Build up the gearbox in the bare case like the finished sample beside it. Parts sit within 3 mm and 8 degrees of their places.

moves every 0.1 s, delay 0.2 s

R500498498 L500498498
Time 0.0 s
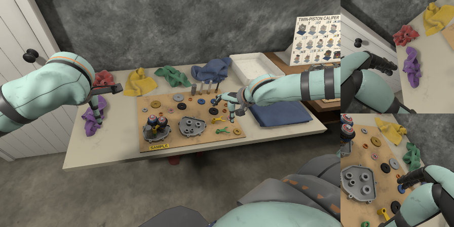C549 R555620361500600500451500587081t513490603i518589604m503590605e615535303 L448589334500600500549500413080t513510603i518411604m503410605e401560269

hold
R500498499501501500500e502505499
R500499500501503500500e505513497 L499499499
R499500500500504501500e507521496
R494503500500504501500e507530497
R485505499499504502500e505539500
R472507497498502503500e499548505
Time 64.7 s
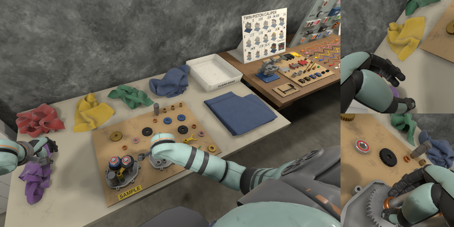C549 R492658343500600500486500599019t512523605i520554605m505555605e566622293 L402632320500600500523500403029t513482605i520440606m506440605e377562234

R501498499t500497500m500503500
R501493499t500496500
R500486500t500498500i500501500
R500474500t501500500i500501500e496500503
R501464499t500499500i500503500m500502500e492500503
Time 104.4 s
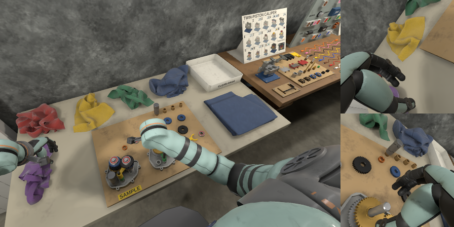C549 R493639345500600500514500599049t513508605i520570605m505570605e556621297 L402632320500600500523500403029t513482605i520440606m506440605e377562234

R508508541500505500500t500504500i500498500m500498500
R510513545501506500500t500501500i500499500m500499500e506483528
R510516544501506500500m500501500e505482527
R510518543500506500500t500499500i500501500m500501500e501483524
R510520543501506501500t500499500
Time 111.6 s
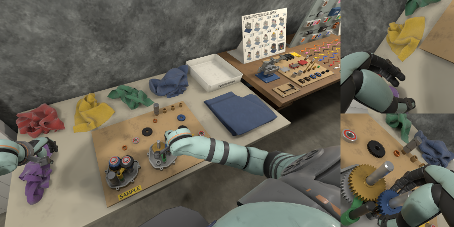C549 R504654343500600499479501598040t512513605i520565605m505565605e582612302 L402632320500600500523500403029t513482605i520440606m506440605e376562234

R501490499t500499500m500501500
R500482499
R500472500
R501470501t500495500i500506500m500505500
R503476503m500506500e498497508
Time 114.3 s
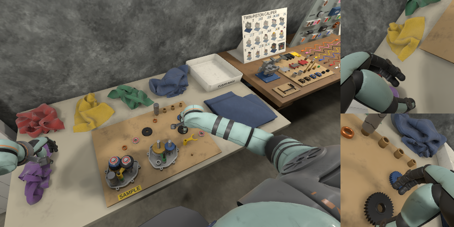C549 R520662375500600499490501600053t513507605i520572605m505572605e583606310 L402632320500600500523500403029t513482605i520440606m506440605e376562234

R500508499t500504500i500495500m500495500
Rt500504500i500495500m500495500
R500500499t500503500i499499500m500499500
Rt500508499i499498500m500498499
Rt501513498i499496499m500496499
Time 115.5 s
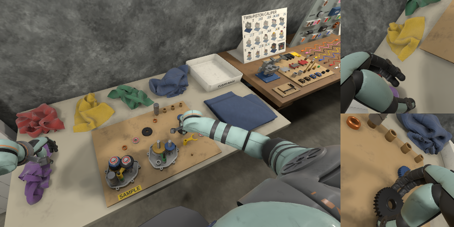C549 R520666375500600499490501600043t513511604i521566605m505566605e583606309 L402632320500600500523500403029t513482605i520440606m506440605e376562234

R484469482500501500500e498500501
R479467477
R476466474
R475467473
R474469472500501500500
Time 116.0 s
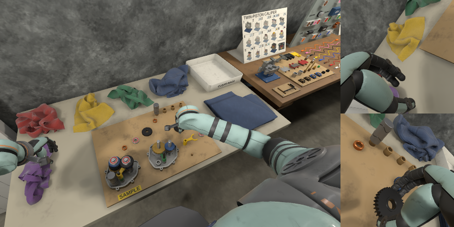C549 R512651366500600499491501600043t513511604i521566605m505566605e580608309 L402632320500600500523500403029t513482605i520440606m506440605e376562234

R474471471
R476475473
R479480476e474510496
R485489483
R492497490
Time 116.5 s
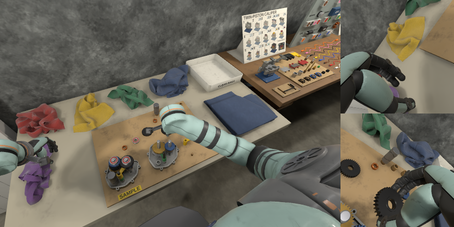C549 R498636351500600500492500600043t513511604i521566605m505566605e567615306 L402632320500600500523500403029t513482605i520440606m506440605e376562234

R497500495500500500500
R500500498
hold
R500499499
hold
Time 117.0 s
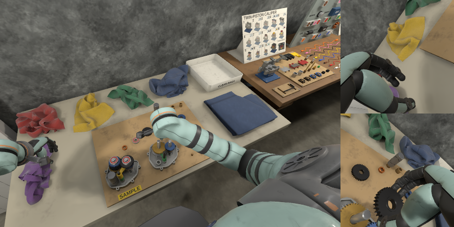C549 R495635348500600500492500600043t513511604i521566605m505566605e565616305 L402632320500600500523500403029t513482605i520440606m506440605e376562234

hold
R498500494
R496502489
R495504488
R495505490
R497506493
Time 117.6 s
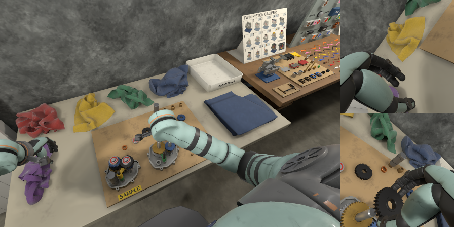C549 R493636345500600500492500600043t513511604i521566605m505566605e563618302 L402632320500600500523500403029t513482605i520440606m506440605e376562234

R499507497
R500508499
R501509499
R501512499e505497503
R500515499e505497504
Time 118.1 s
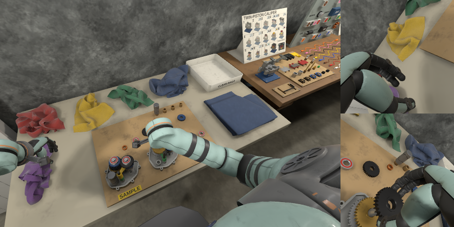C549 R492641343500600500492500600043t513511604i521566605m505566605e564618302 L402632320500600500523500403029t513482605i520440606m506440605e377562234

R501517499e504498502
R501518499e504499501
R501514499e503499501
R501509499t501509499i499495500m500495499e502499501
R501504499t500503500i500498500m500498500
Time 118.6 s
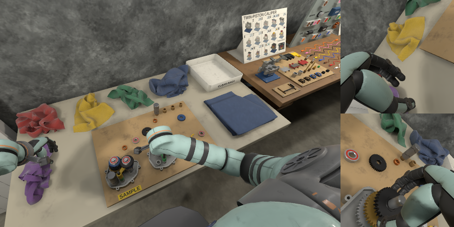C549 R492651342500600500492500600043t513511604i521566605m505566605e567617302 L402632320500600500523500403029t513482605i520440606m506440605e376562234

Rt500499500i500501500m500501500
R501500499t500499500
Rt500499500i500502500m500502500
Rt500498500i500503500m500503500
Rt500497500i500503500m500504500
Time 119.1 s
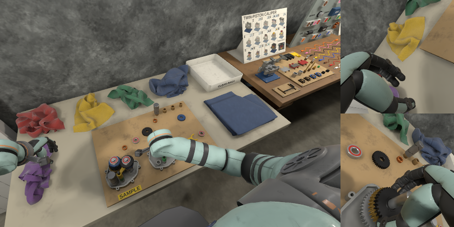C549 R492653343500600500492500600046t513509604i521568605m505568605e567617303 L402632320500600500523500403029t513482605i520440606m506440605e376562234

Rt500498500
R500497499t500499500
R500491499 L505497501
R501484500t500504500i499497500m500497500 L510496504
R501474500t500509500i499494500m500491500 L520500511
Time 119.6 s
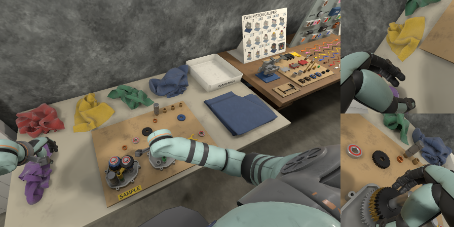C549 R492653342500600500492500600052t513507604i521570605m505571605e567617302 L402632320500600500523500403029t513482605i520440606m506440605e377562235

R501467501t500511500m500489500 L530506516
R504471506500498500500t500505500i500495500m500495500e497497506 L537510520
R509479514500496500500t500504500i500495500m500496500e507490514 L539514522
R516484527500491500500t499500500i500498500m501500500 L540516522
R522486536500486500500t500503500i500499500m500497500 L540518521
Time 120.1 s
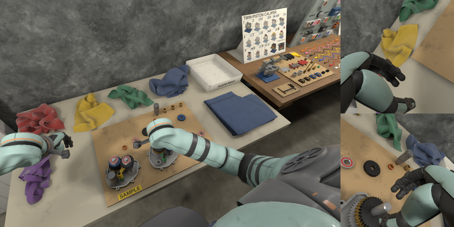C549 R493639345500600499490501599035t513516604i520564605m505562605e566616305 L417636328500600500523500403029t513482605i520440606m506440605e385569248

R523488539500483500500t500501500i500498500m500499500 L540519521e531518529
R522490538500482500500t500502500i500499500m500498500 L539519520e533516527
R521491535500482500500t500507499i500496500m500496499 L537520519e536518524
R519492533501482500500t500501500i500499500m500499500 L536521519e538518521
R518493533501482500500m500501500 L532521517e538516518
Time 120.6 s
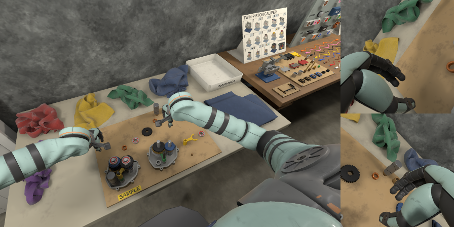C549 R504634364501600499462501592030t513518604i520561605m506560605e582599316 L438647340500600500523500403029t513482605i520440606m506440605e402579263

R518494532500482501500 L527520514
R518494533500482501500 L517515508
R519495533501482500500 L508509503
R519495534501482500500 L502504500
R520496536501483500500 L500501499
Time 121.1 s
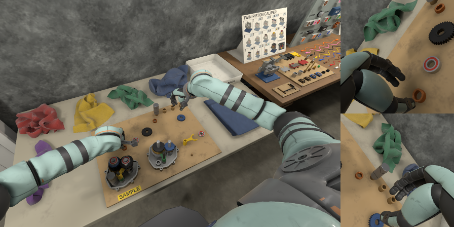C549 R514631384500600499433501574028t513519604i520560605m506560605e587588322 L452658348500600500523500403029t513482605i520440606m506440605e417586269

R521498537501484500500
R520500536501485499500 L499499499
R514502525501490499500
R507504512500495499500
R503503504
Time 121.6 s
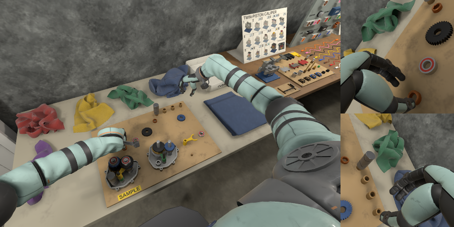C549 R525631404500600499414500550029t513519604i520560605m506560605e578584330 L452659349500600500523500403029t513482605i520440606m506440605e418586269

R502500500
R501498498501500500500
R500498498
hold
hold
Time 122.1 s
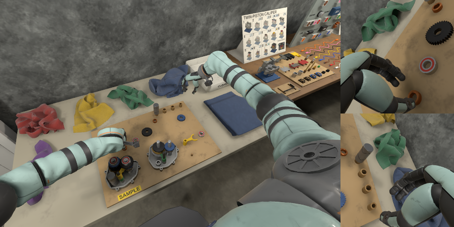C549 R527632407500600500412500548029t513519604i520560605m506560605e576584331 L452659349500600500523500403029t513482605i520440606m506440605e418586269

hold
hold
R499497498 L499498498
R499497497 L498498497
hold
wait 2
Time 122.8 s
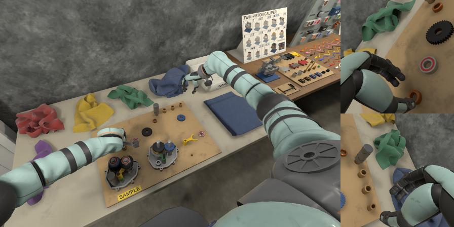C549 R527632406500600500412500548029t513519604i520560605m506560605e576584330 L452659348500600500523500403029t513482605i520440606m506440605e417586269

L500502499
L499507499t500496500i500505500m500503500
L499512499t500494500i500507500m500505500
L499516498i500507500m500505500
L499513498t499495500i500507500m500505500
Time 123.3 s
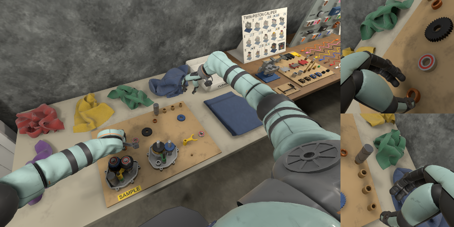C549 R527632407500600500412500548029t513519604i520560605m506560605e576584330 L452663349500600500524500403023t513479605i520443606m506442605e419588269

L499508499t499495500i500507500m500505500
Lt500500499i500502499m500505500
L500501498t501494498i499503498m500502499
Lt502489497i499505498m499503498
R499498499 Lt502484496i498507498m499504498
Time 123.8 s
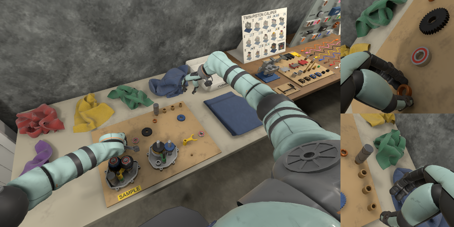C549 R527632407500600500412500548029t513519604i520560605m506560605e576584331 L452667349500600500523500403017t512478605i521449606m506447606e422590268

Lt502485496
Lm500505498
L499499498i499507498
L499494498
L502487498
L511476497500498500500e496490505
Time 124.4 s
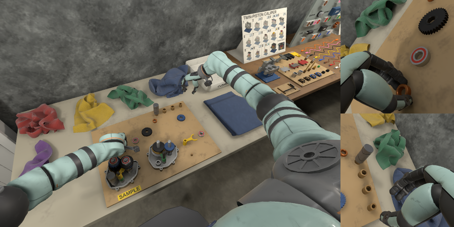C549 R526632407500600500412500548029t513519604i520560605m506560605e576584331 L452667349500600500523500403015t512476604i520449606m505446605e421590268

L522469496500496500500e500489508
L532465495500494500500e509491509
L539464494500492500500e517493511
L543464493500490500500e524494512
L544468493500490500500e530495512
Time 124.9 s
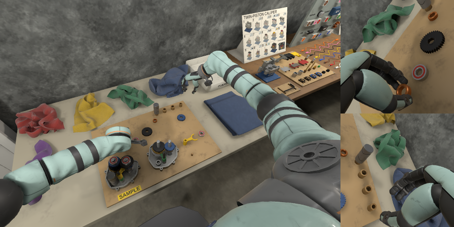C549 R527632407500600500412500548029t513519604i520560605m506560605e576584330 L463652347500600500531500405015t512476604i521449606m505446605e423585272

L542471493500491500500e534493512
L539477493500492500500e533485513
L528487495500495500500e525485511
L515496496500497500500e516491507
L507499498e509493504
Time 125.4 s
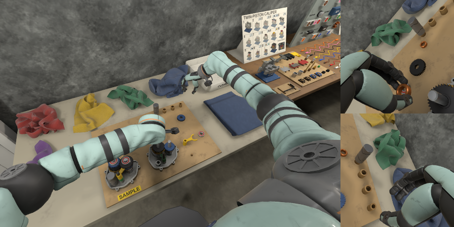C549 R526632407500600500412500548029t513519604i520560605m506560605e576584330 L486638344500600500546500411015t512476604i521449606m505446605e438580278

L502499499500500500500e505494503
Le503496502
hold
L500498498
hold
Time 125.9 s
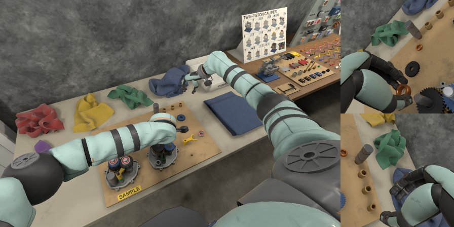C549 R526632406500600500412500548029t513519604i520560605m506560605e576584330 L489638344500600500548500412015t512476604i521449606m505446605e441577280

L500498498
L504500496
L507502494e507498502
L506503495e507497502
L503504496
